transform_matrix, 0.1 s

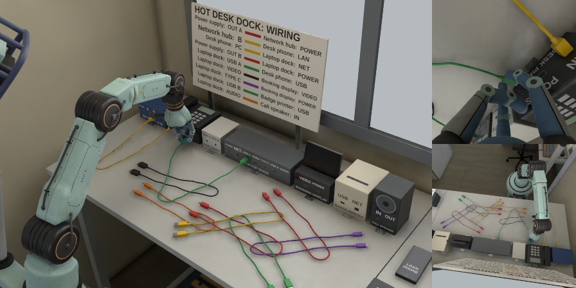R 601 94 38, 9 0 -100, 99 6 9, 22, tips 0 29 102, 13 4 148, -14 5 149. Base. Camera -504 -1129 1179, 59 56 -58, 65 -75 -7
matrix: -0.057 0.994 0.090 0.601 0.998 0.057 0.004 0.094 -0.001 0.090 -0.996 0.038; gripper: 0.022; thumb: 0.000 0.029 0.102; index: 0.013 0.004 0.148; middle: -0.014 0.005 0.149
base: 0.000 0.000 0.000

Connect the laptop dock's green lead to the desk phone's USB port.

matrix: 0.004 0.996 0.090 0.607 1.000 -0.004 -0.002 0.093 -0.001 0.090 -0.996 0.044; gripper: 0.007; thumb: 0.000 0.028 0.102; index: -0.009 0.002 0.137; middle: 0.008 0.003 0.138
